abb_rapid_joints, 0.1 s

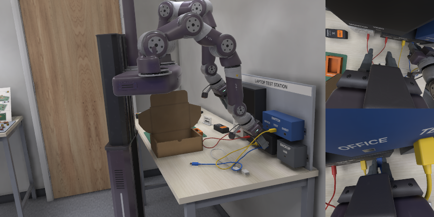R joints -21 67 43 65 1 -30 0, 503 -25 57, 54 19 -82, 34 -94 0, 16. L joints -25 18 63 100 44 -28 0, 376 125 203, 43 17 -89, 34 -94 -1, 39. Torso joints 908. Base. Camera 218 -1294 540, -12 97 -22, 99 11 -7
T_ROB_R: MoveAbsJ [-20.5,66.8,42.6,65.3,0.7,-29.6,0.1], vmax, fine, tool0;
T_ROB_R: g_MoveTo 15.8;
T_ROB_L: MoveAbsJ [-24.9,18.0,62.8,100.4,44.4,-28.4,0.5], vmax, fine, tool0;
T_ROB_L: g_MoveTo 39.1;
Set_torso [908.2];
Set_base [0.0,0.0,0.0];

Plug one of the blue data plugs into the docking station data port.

T_ROB_R: MoveAbsJ [-20.4,66.9,42.6,65.1,0.0,-29.7,0.8], vmax, fine, tool0;
T_ROB_R: g_MoveTo 28.8;
T_ROB_L: MoveAbsJ [-24.8,18.1,62.8,100.4,44.4,-28.4,0.5], vmax, fine, tool0;
Set_base [0.2,0.1,0.0];
